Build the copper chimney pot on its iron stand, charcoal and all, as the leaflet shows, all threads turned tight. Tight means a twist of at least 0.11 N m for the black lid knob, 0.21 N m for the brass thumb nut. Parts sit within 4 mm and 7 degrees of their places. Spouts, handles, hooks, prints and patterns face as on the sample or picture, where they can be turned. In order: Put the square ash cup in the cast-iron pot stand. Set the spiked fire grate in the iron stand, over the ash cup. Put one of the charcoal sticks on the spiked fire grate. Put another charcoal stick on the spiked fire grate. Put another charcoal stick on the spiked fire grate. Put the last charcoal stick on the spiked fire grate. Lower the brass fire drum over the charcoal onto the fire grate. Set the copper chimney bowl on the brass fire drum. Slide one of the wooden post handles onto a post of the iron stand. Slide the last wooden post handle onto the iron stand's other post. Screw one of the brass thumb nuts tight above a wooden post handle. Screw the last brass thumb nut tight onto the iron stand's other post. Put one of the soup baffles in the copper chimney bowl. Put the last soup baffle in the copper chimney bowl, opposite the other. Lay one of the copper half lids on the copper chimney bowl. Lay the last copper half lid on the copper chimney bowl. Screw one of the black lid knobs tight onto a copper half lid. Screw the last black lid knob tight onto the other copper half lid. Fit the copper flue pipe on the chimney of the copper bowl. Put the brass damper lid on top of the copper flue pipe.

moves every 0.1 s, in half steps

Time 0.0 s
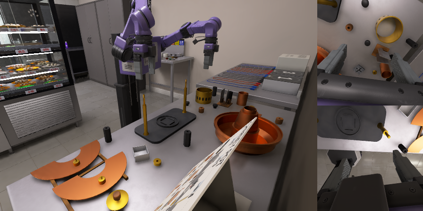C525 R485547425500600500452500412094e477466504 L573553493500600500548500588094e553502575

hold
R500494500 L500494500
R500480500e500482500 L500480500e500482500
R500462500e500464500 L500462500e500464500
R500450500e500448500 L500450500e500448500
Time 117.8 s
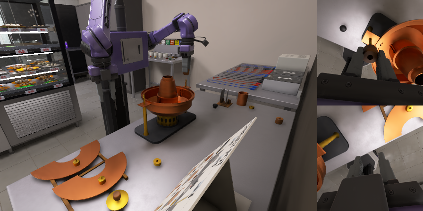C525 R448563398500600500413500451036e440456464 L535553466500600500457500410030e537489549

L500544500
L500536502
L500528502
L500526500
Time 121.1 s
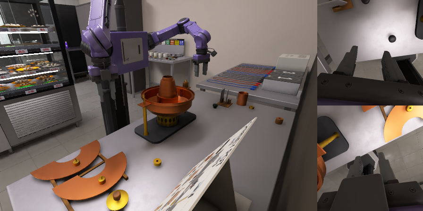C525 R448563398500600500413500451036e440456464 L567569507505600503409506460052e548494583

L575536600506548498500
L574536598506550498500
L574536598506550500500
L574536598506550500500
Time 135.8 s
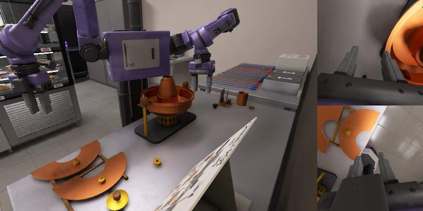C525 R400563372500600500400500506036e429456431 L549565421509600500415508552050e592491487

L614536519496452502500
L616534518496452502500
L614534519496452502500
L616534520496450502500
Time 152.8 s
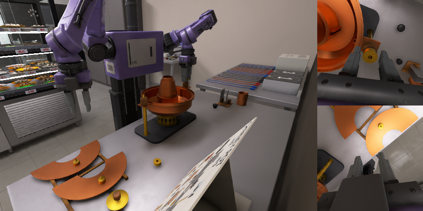C525 R433563373500600500403500476036e442456439 L536564465500600500549500587040e578487535

L500500502500356500500
L500500502500356498500
L500500500500356498500
L500500500500356500500
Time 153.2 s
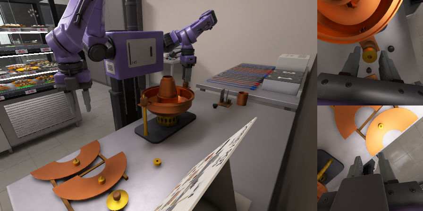C525 R433563373500600500403500476036e442456439 L536564466500600500471500596040e578487535

L500500500500354500500
L500500500498354500500
L500500500500356500500
L500500500500356500500
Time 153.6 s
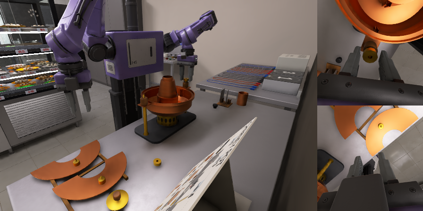C525 R433563373500600500403500476036e442456439 L536564466500600500411500545040e578488535

L500500500500356500500
L500500500500356500500
L500500500500356500500
L500500500500356500500
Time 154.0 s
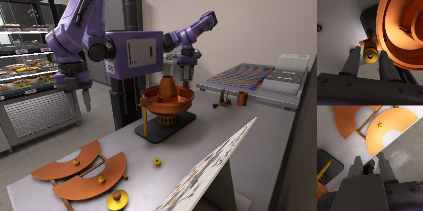C525 R433563373500600500403500476036e442456439 L536564466500600500406500466040e579489535

L500500500500354500500
L500500500500354500500
L500500500500356500500e504510500
L500500500500356500500
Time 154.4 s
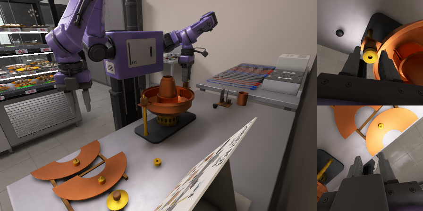C525 R433563373500600500403500476036e442456439 L536564465500600500460500408040e579489535

L500500500500356500500
L498500500500356500500
L500500500500356500500
L500500500500360500500
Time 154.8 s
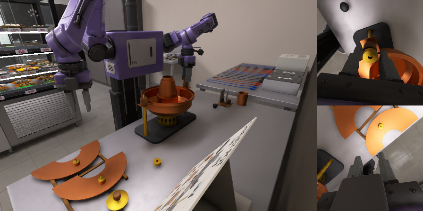C525 R433563373500600500403500476036e442456439 L536564465500600500538500407040e580491535

L500500500500386500500
L500500502500422500477
L500500502500468500500
L500500502500512500500
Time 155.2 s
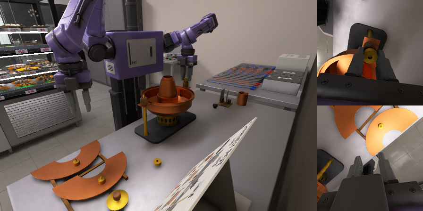C525 R433563373500600500403500476036e442456439 L536564465500600500579499438028e580491535

L498500500502562500500
L498500500502602500500
L498500500500628500500
L500500500500640500500
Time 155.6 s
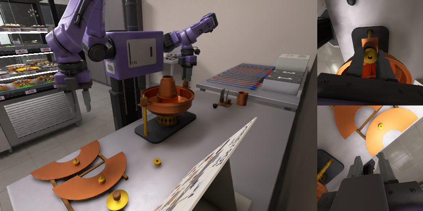C525 R433563373500600500403500476036e442456439 L536564465500600500545500410027e580491535

L500500500500644500500
L500500502500644500500
L500500502500644500500
L500500502500644500500
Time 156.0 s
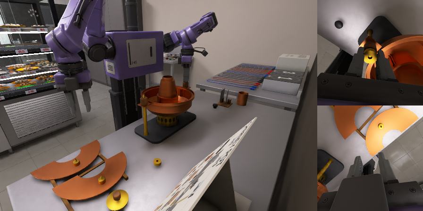C525 R433563373500600500403500476036e442456439 L536564465500600500467500406027e579490535

L500500502500646500500
L500500502500646500500
L500500502500646500500
L500500502500644500500
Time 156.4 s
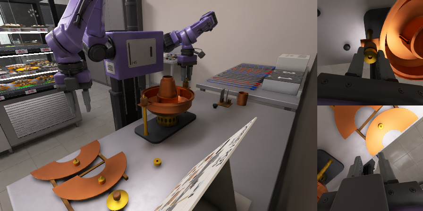C525 R433563373500600500403500476036e442456439 L536564465500600500409500460027e579489535

L500500502500644500500
L500500502500644500500
L500500502500644500500
L500500502500644500500
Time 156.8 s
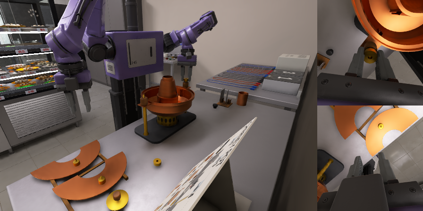C525 R433563373500600500403500476036e442456439 L536564465500600500407500538027e578488535

L500500502500644500500
L500500502500646500500
L500500502500646500500
L500500502500646500500
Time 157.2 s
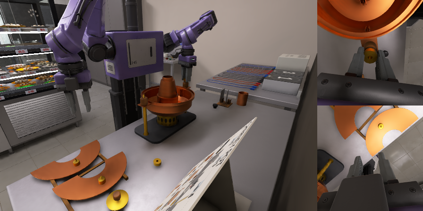C525 R433563373500600500403500476036e442456439 L536564465500600500464500593027e578488535

L500500502500644500500
L500500502500644500500
L500500502500644500500
L500500502500644500500
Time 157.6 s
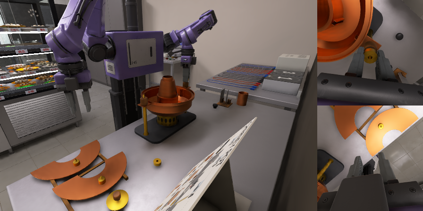C525 R433563373500600500403500476036e442456439 L536564465500600500542500591027e578487535

L500500502500644500500
L500500500500640500500
L500500500500614500500
L500500500500582500500
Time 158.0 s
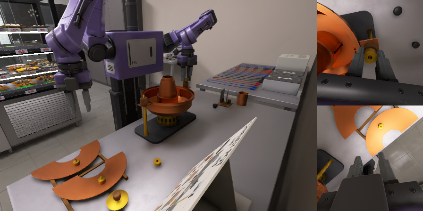C525 R433563373500600500403500476036e442456439 L536565465500600500593500536027e578487535

L500500500500546500500
hold
hold
hold
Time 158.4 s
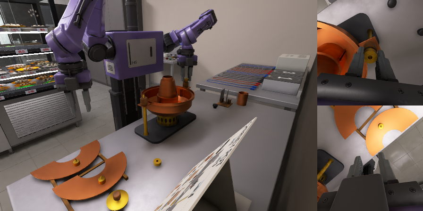C525 R433563373500600500403500476036e442456439 L536565465500600500599500516027e577487535

hold
L500500500500486500500
L500500500500468500513
L500500500500430500500
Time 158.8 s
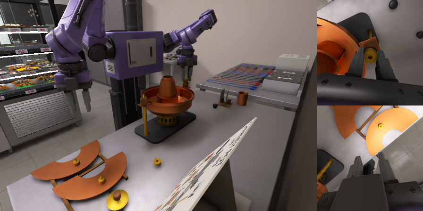C525 R433563373500600500403500476036e442456439 L536565465500600500597500526039e577487535

L500500500500396500500
L500500500500370500500
L500500502500360500500
L500500502500356500500
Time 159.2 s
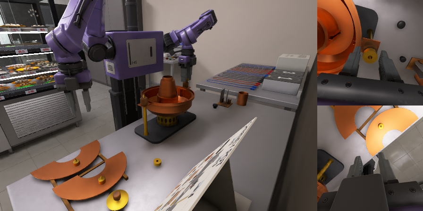C525 R433563373500600500403500476036e442456439 L536565465500600500557500582040e578487535

L500500502500356500500
L500500500500356500500
L500498500500356500500
L500498500500356498500
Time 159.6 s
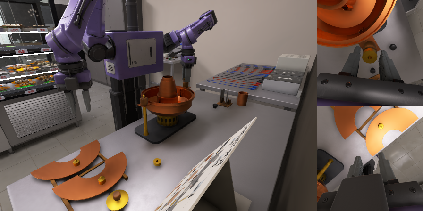C525 R433563373500600500403500476036e442456439 L536565466500600500481500598040e578487535

L500500500500356498500
L500500500500356500500
L500500500498356500500
L500500500498354500500
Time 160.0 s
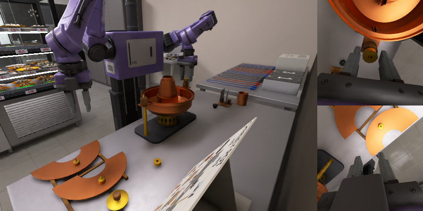C525 R433563373500600500403500476036e442456439 L536564466500600500416500554040e578488535

L500500500500354500500
L500500500500356500500
L500500500500356500500
L500500500500356500500
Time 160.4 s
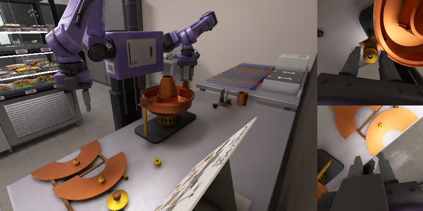C525 R433563373500600500403500476036e442456439 L536565466500600500403500476040e579489535

L500500500500356500500
L500500500500356500500
L500500500500356500500
L500500500500354500500
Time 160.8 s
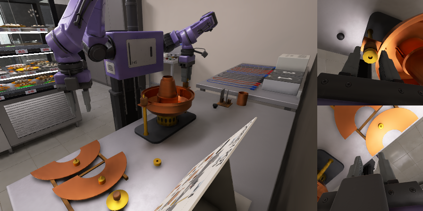C525 R433563373500600500403500476036e442456439 L536565465500600500450500413040e579489535

L500500500500354500500
L500500500500356500500
L498500500500356500500
L498500500500356500500
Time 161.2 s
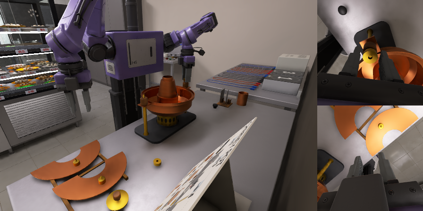C525 R433563373500600500403500476036e442456439 L536565465500600500528500404040e579490535

L500500500500360500500e506512498
L500500500500388500500
L500500500500422500477
L500500502500468500500
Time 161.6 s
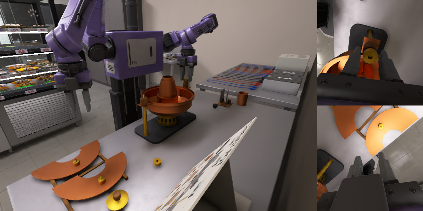C525 R433563373500600500403500476036e442456439 L536565465500600500578500437028e580492535

L500500500500510500500
L500500502500562500500
L500500502500602500500
L500500502500630500500
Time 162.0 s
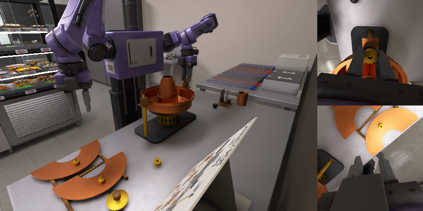C525 R433563373500600500403500476036e442456439 L536565465500600500553500415028e580491535

L500500502500640500500
L500500502500644500500
L500500502500644500500
L500500502500644500500
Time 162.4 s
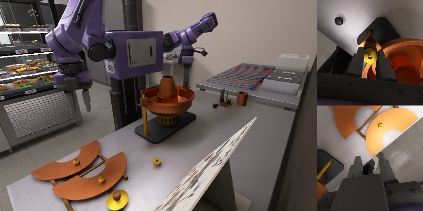C525 R433563373500600500403500476036e442456439 L536565465500600500476500403028e580490535

L500500502500644500500
L500500502500644500500
L500500502500646500500
L500500502500646500500
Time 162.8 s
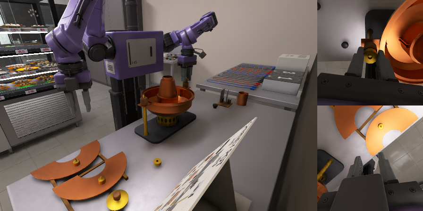C525 R433563373500600500403500476036e442456439 L536565465500600500413500450028e579489535

L500500502500646500500
L500500502500644500500
L500500502500644500500
L500500500500644500500
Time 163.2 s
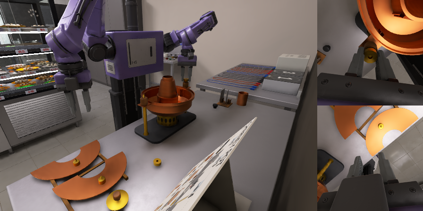C525 R433563373500600500403500476036e442456439 L536565466500600500404500529027e579489535

L500500500500644500500
L500500500500646500500
L500500500500646500500
L500500500500646500500
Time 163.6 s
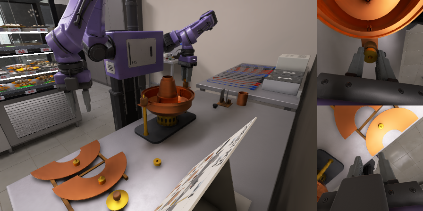C525 R433563373500600500403500476036e442456439 L536565465500600500455500589027e578488535

L498500500500644500500
L498500500500644500500
L498500502500644500500
L498500502500644500500
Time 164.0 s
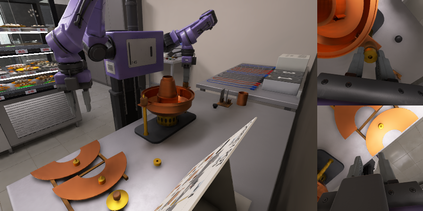C525 R433563373500600500403500476036e442456439 L536565465500600500533500594027e578487534

L498500502500644500500
L498500502500646500500
L498500502500640500500
L498500502500614500500
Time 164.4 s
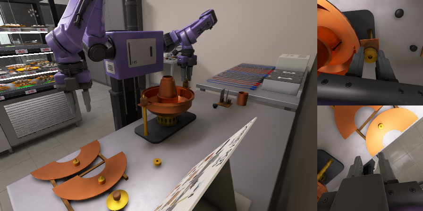C525 R433563373500600500403500476036e442456439 L536565465500600500591500542027e578487535

L500500502500580500500
L500500502500546500500
hold
hold
